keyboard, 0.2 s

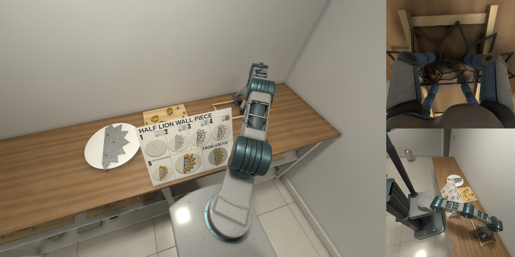R 346 715 751, 0 100 0, -55 0 -84, 91, tips 0 -58 157, 53 0 157, 0 51 157, -57 0 157. Base. Camera 741, 0 79 62, 100 0 0

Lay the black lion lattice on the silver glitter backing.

> a2 r15 x15 middle -1 1 0
